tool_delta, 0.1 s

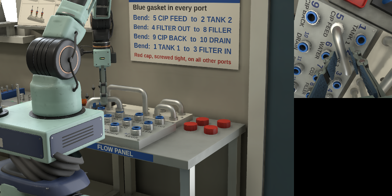R -169 419 1753, 0 100 0, -10 0 100, 34. Base. Camera 527, -1 24 97, 100 2 0

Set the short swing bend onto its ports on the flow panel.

R500500498500500500501
